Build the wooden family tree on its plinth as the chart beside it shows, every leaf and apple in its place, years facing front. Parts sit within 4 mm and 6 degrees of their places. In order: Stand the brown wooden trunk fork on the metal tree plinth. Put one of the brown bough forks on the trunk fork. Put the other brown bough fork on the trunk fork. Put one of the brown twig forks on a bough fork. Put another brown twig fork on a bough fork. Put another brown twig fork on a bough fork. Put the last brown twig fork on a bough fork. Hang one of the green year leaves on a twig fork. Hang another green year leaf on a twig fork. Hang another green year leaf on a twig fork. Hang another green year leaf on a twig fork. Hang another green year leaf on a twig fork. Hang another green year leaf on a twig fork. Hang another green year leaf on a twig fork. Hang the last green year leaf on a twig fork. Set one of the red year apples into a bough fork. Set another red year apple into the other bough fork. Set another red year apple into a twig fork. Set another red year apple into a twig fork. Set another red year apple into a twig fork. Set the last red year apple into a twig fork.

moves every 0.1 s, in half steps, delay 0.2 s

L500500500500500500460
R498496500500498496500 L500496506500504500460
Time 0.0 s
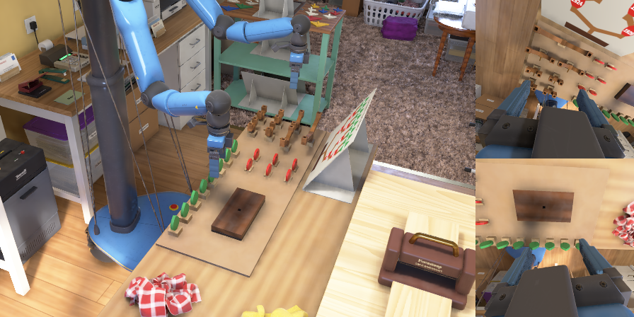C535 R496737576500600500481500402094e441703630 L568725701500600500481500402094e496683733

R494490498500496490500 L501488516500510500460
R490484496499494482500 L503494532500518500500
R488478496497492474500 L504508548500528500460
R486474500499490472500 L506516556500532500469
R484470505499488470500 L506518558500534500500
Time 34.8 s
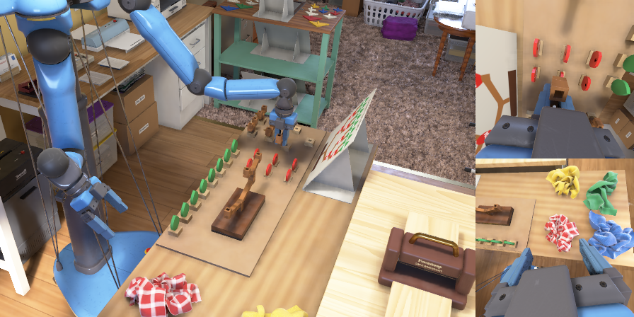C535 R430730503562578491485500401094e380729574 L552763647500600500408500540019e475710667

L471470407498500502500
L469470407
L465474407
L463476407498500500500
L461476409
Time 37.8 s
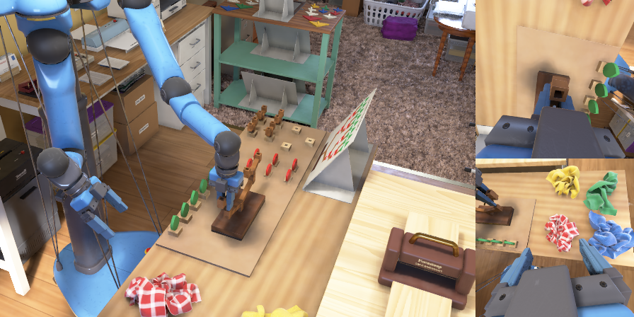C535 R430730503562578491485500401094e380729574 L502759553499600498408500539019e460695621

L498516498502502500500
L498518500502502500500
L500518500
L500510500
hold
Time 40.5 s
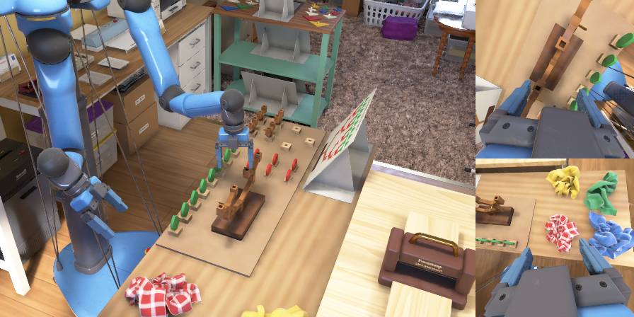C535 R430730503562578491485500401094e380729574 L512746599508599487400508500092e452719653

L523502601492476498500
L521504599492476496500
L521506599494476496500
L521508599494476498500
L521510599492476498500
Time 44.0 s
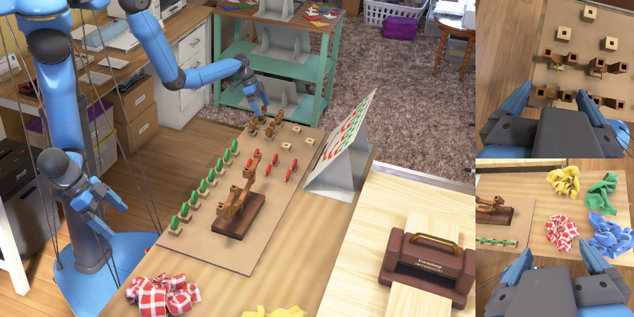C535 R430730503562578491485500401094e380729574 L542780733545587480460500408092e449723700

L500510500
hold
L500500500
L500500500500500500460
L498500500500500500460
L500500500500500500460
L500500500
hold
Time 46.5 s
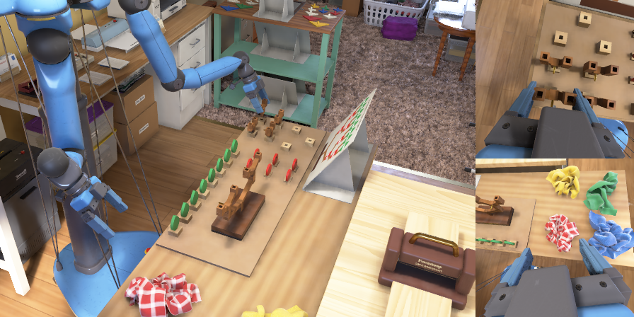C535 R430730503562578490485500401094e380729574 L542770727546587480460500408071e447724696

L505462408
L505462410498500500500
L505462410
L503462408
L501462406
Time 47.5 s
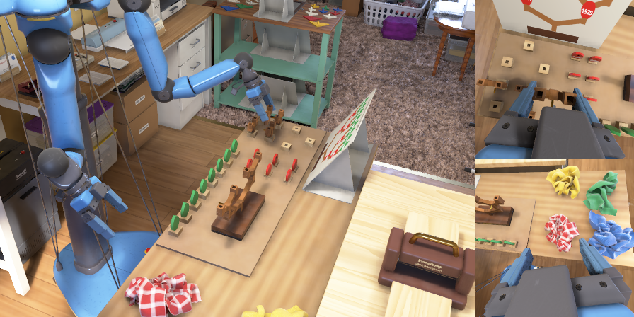C535 R430730503562578491485500401094e380729574 L543749673546587480460500408071e441727682

L487474408
L485474405
L483474405
L481474405
L479476405
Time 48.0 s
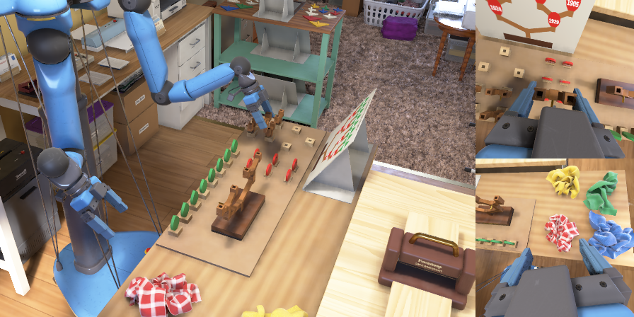C535 R430730503562578491485500401094e380729574 L539742650546586480460500408071e442727676

L479478407
L479480411
L481480419
L482484433
L486490452
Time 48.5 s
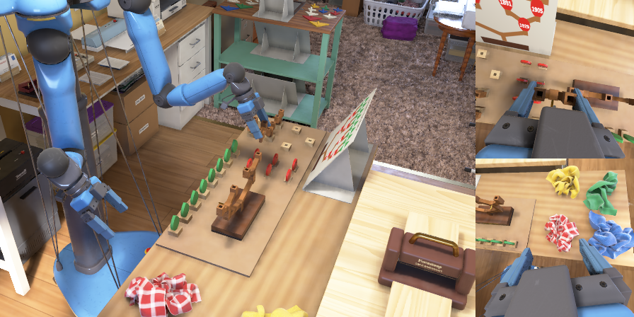C535 R430730503562578491485500401094e380729574 L533736622546586480460500408071e445725668

L493494476
hold
hold
hold
L504512500500502500500
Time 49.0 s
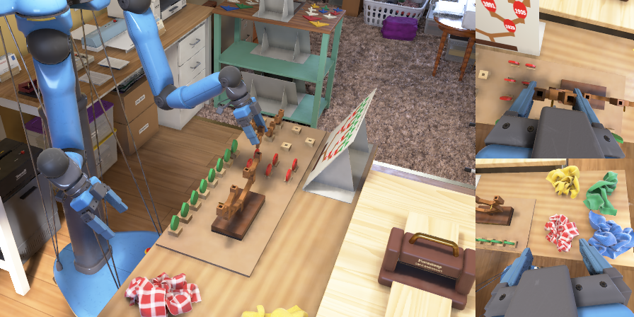C535 R430730503562578491485500401094e380729574 L531734615546586480460500408071e446724665

L506526498
L504526500500502500500
L502522502
L502518504498500500500
L502514506494500502500
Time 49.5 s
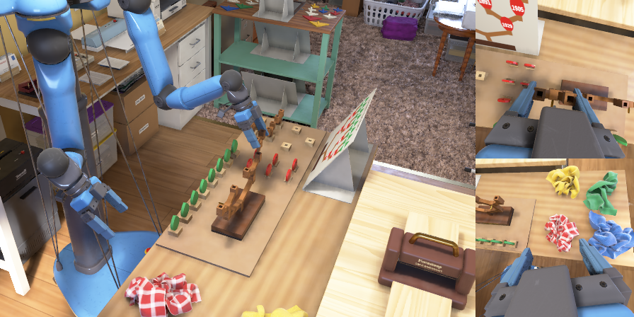C535 R430730503562578491485500401094e380729574 L532739615546587479459500409071e445725666

L502516506494500502500
L502520506496498502500
L500520506496498502500
L500516504494500502500
L500510504
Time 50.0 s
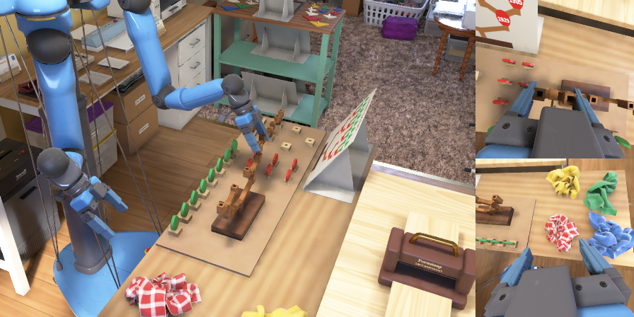C535 R430730503562578491485500401094e380729574 L532745617544586476460495409071e443725669

hold
hold
hold
L500500498500500500521
hold
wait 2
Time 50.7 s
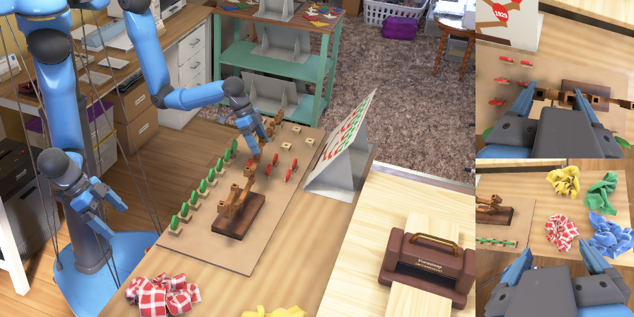C535 R430730503562578491485500401094e380729574 L532746617544586474459493409071e443726669

hold
hold
L492490504
L480476509
L467466519
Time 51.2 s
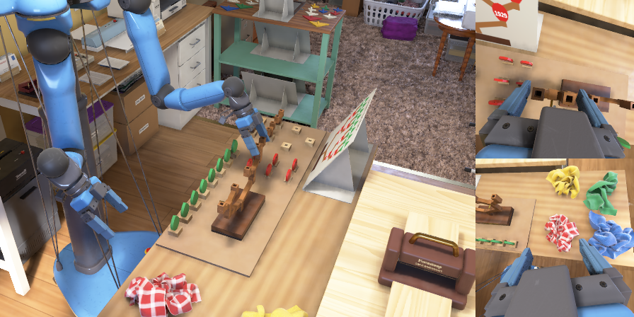C535 R430730503562578491485500401094e380729574 L532746617544586474459493409092e442726669

L459460529
L467472545
L484502570502500500500
L499524588
L507532592502498500500
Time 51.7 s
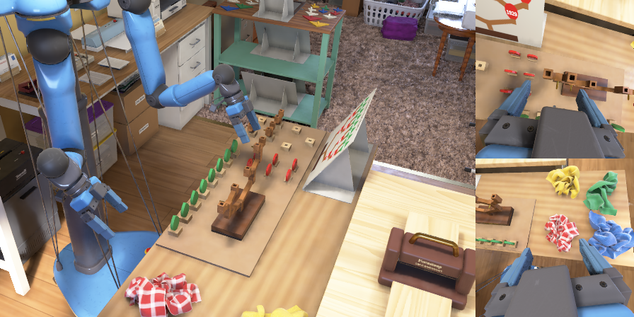C535 R430730503562578491485500401094e380729574 L524739628544586474459494409092e436728674

L509536592
L509536592504500498500
L507536590
L507536590
L509536590
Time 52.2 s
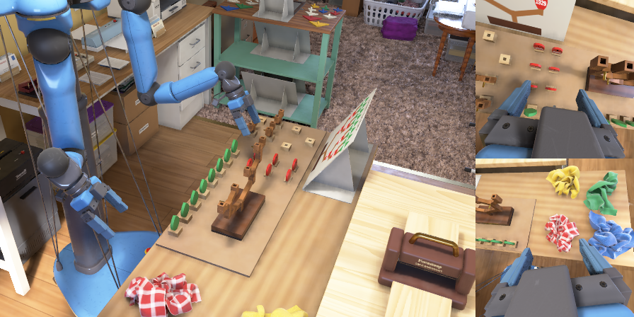C535 R430730503562578491485500401094e380729574 L526749654545586476459496409092e427729680

L509536590504498500500
L507538592
L507536592504500498500
L507536590
L509536590
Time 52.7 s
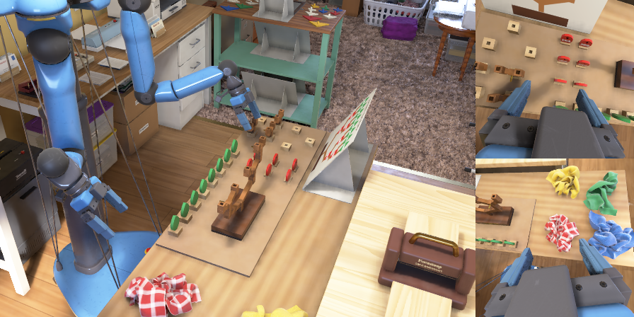C535 R430730503562578491485500401094e380729574 L528759680545586478460497409092e425729682

L509534588504498500500
L509532586
L506528574502500498500
L504520554502500498500
L503512532
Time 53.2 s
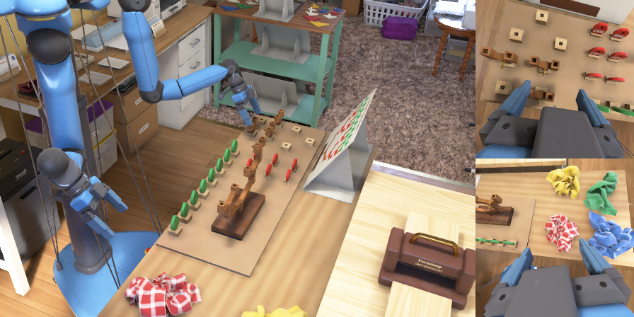C535 R430730503562578491485500401094e380729574 L530769704546586479460499409092e430728685

L502504514
hold
hold
hold
L500516498
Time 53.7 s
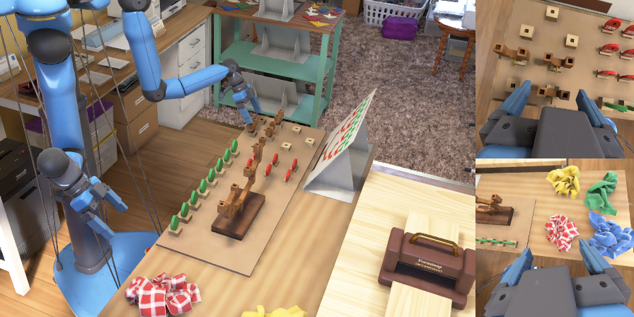C535 R430730503562578491485500401094e380729574 L531771708546586480460500408092e432728686

L500532498
L498538500
L498538500502498500500
L498532500
L498522500
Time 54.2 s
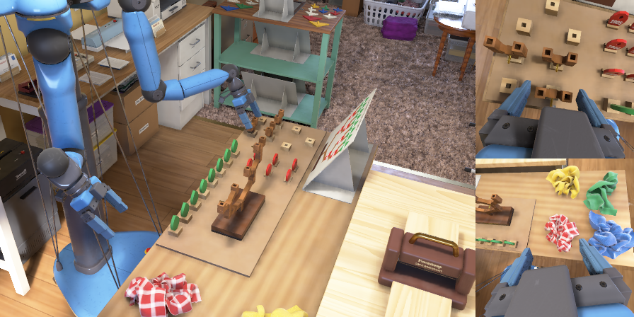C535 R430730503562578491485500401094e380729574 L531779708546587481460501408092e431728686

L500510500
L500504500
hold
L500500500500500500460
L500498500500500500460
L500498500500500500460
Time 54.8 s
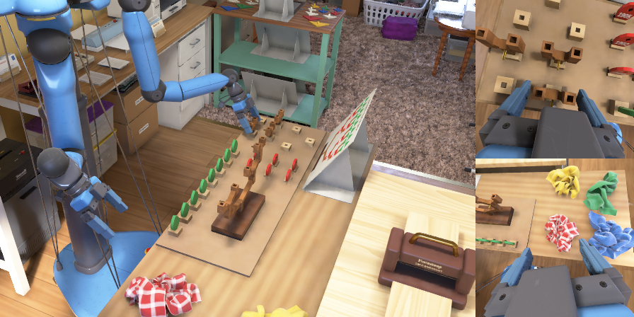C535 R430730503562578491485500401094e380729574 L531782708546587481461501408092e431728686

hold
L500500500500500500460
L500500500500500500490
L500500500500500500490
L500500500500500500490
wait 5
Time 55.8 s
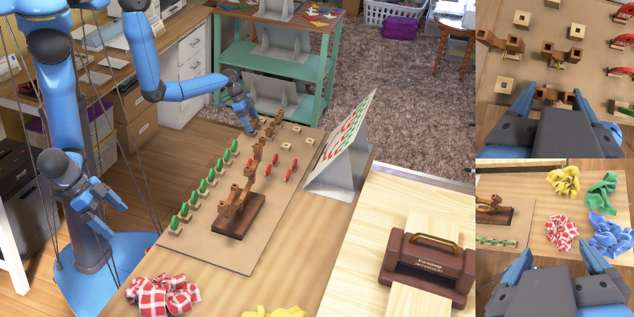C535 R430730503562578491485500401094e380729574 L531782708546587481461501408071e431728686

L500484500
L500468500
L498460500
L498456496
L495448478
L489442456498502502500
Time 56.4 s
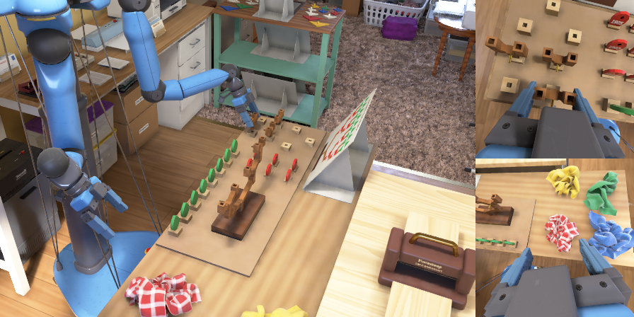C535 R430730503562578491485500401094e380729574 L530773707546587481461501408071e431728685

L482444433
L479448419
L479452413498500500500
L479452413496500500500
L479454411
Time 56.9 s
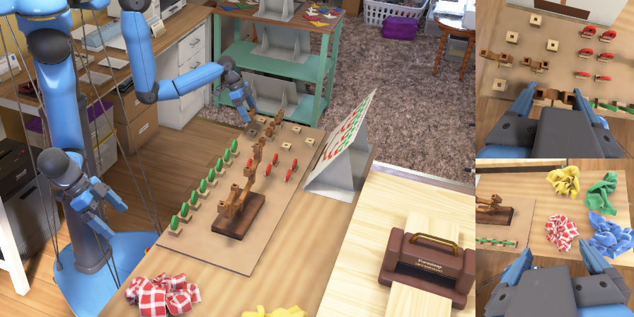C535 R430730503562578491485500401094e380729574 L526758689546587480460500408071e424729682

L481454411496500502500
L483456411
L485460409
L489462406496502502500
L493464404
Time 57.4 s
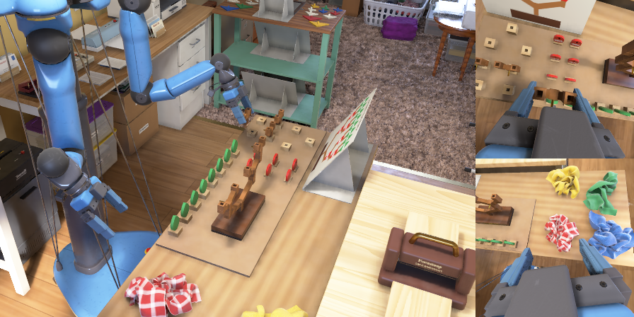C535 R430730503562578491485500401094e380729574 L520746664545587479461498408071e422729681

L495468404
L497470404
L499474402496500502500
L501478400
L505480400
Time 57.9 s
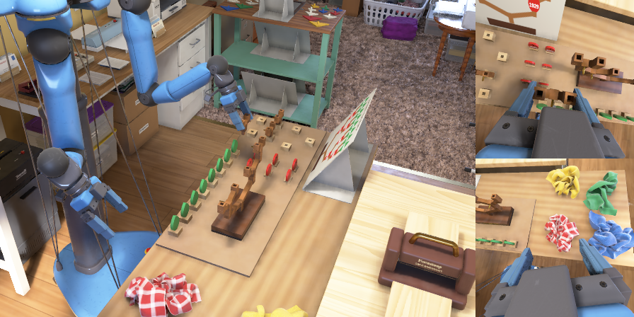C535 R430730503562578491485500401094e380729574 L519737637544587477461496408071e431728677

L507482400498502500500
L507484402496502500500
L507484402
L507486404498500502500
L507492412498500502500
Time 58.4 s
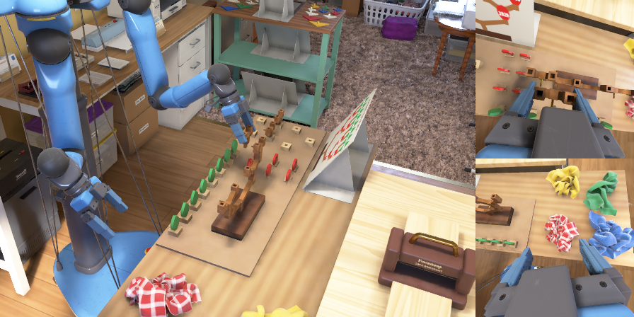C535 R430730503562578491485500401094e380729574 L521732609544587475460494408071e442725665

L504510438
L503524468
L500518490
hold
L498500502498500500500
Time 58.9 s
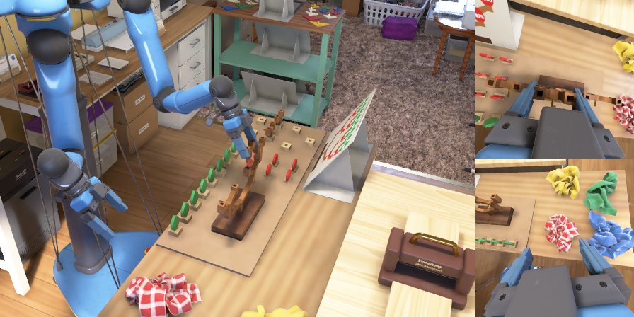C535 R430731502562578491485500401094e380729574 L522735594543587475460493408071e446722658

hold
L502502500
L502512498
L502524498
L500524498500500498500
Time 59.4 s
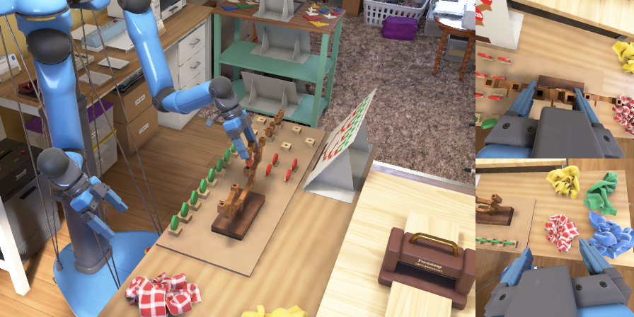C535 R430730503562578491485500401094e380729574 L522736594543587474460492409071e446723658

L500520496
L498518496504500498500
L496516496
L496518496502502498500
L498520500
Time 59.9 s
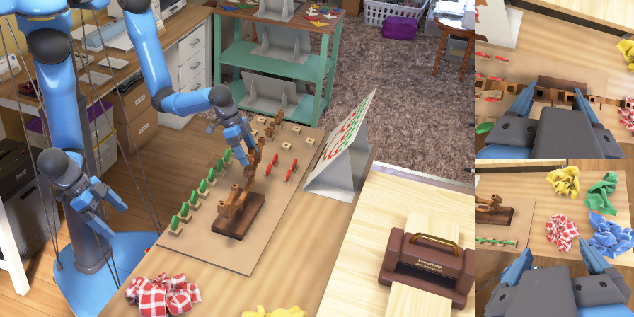C535 R430730503562578491485500401094e380729574 L522743593544586476460495408071e444723659

L500512502
hold
L500500500
hold
hold
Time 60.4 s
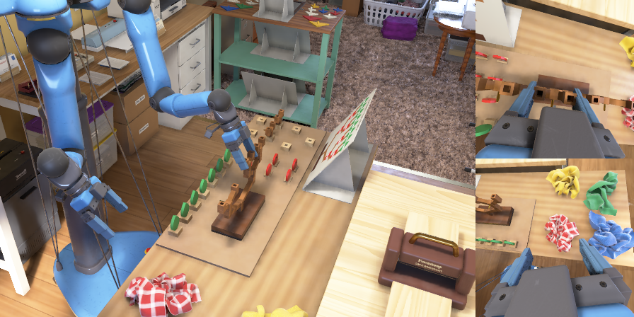C535 R430730503562578491485500401094e380729574 L522745593544586476460495409071e443724660

hold
L500500500502500500521
hold
hold
hold
hold
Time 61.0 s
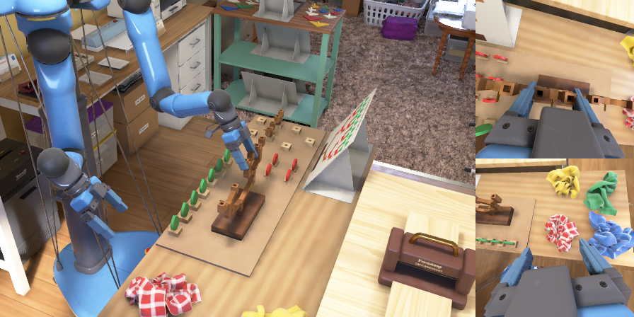C535 R430730503562578491485500401094e380729574 L522745593544586476460496409071e443724660

hold
L492490504
L478474509
L465460517
L457454525
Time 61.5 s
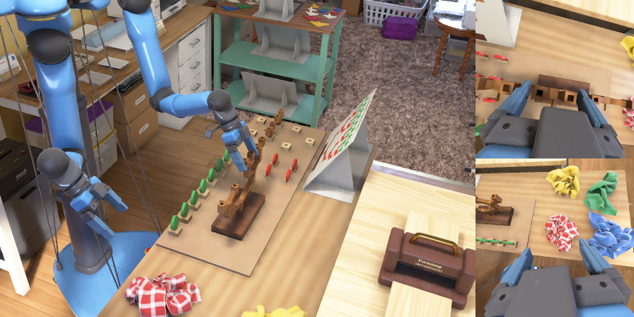C535 R430731503562578491485500401094e380729574 L519743594544586476460496409092e442724660

L465460543
L484476568
L505496584
L525516591
L535526593
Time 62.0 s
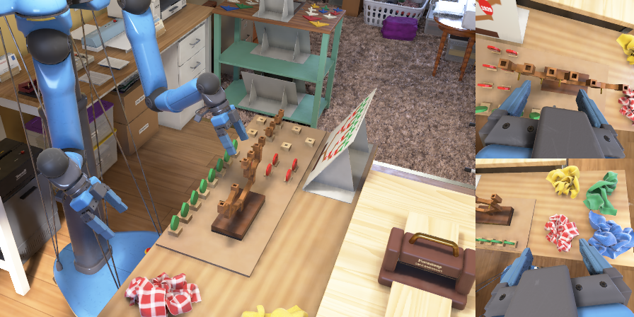C535 R430731503562578491485500401094e380729574 L513734606545586476459496409092e437727668

L537528591
L537528591502498498500
L535528591
L535528591
L537528591502500500500
